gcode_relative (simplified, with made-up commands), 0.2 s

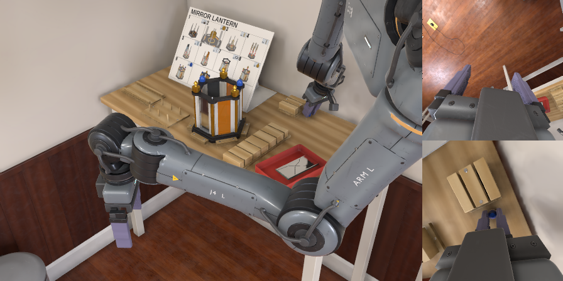R 22 -717 19, 20 -31 -93, -84 -55 0, 19. L 496 63 246, 0 0 -100, 0 -100 0, 94. Base. Camera 282 712 917, 6 -81 -58, -100 -5 -3

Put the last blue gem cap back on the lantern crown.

T1 G91 G1 X0.4 Y0.2 Z17.2 A0.0 B0.0 C0.3 S0.0
